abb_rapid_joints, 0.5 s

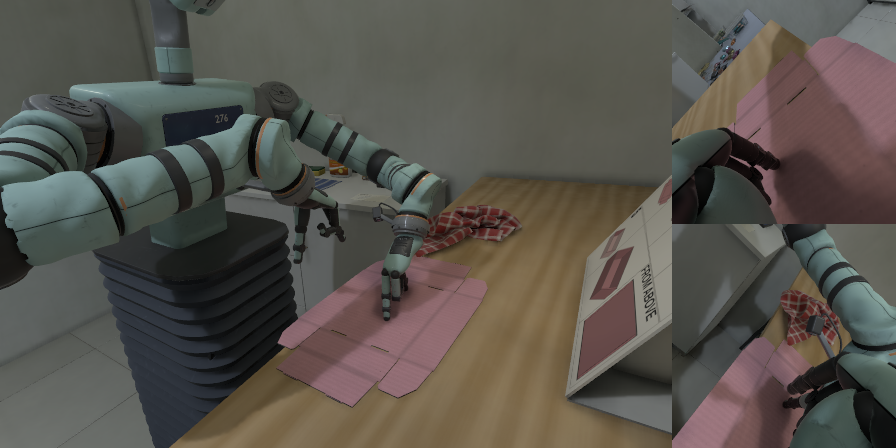R joints 70 55 -58 124 100 -70 21, 389 -41 130, 0 0 -100, 17 98 0, 61, tips 13 -11 103, 13 89 104, 5 37 62. L joints 53 37 -48 95 95 -74 -8, 479 40 10, 0 -1 -100, -15 99 -1, 63, tips 12 12 102, 13 -90 104, 5 -37 62. Torso joints 230. Base. Camera 746 -498 376, -54 77 -34, 83 55 -8
T_ROB_R: MoveAbsJ [69.8,54.7,-57.7,124.2,100.2,-70.2,20.7], vmax, fine, tool0;
T_ROB_R: g_MoveTo 60.7;
T_ROB_R: Set_thumb [12.7,-10.5,103.2];
T_ROB_R: Set_index [13.1,88.9,103.9];
T_ROB_R: Set_middle [4.7,36.6,62.5];
T_ROB_L: MoveAbsJ [53.4,36.7,-48.2,94.6,95.4,-74.3,-8.2], vmax, fine, tool0;
T_ROB_L: g_MoveTo 62.9;
T_ROB_L: Set_thumb [11.9,12.3,102.5];
T_ROB_L: Set_index [13.1,-89.8,103.6];
T_ROB_L: Set_middle [5.1,-36.6,62.1];
Set_torso [229.9];
Set_base [0.0,0.0,0.0];

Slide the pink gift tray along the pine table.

T_ROB_R: MoveAbsJ [69.7,54.8,-57.6,124.2,100.2,-70.2,20.6], vmax, fine, tool0;
T_ROB_R: g_MoveTo 60.8;
T_ROB_R: Set_thumb [12.6,-10.2,103.3];
T_ROB_R: Set_index [13.8,89.0,104.3];
T_ROB_R: Set_middle [4.7,36.6,62.4];
T_ROB_L: MoveAbsJ [53.7,34.7,-49.3,94.9,92.2,-73.2,-5.0], vmax, fine, tool0;
T_ROB_L: g_MoveTo 47.2;
T_ROB_L: Set_thumb [15.0,4.7,104.7];
T_ROB_L: Set_index [13.0,-90.9,103.3];
T_ROB_L: Set_middle [5.1,-36.6,62.2];
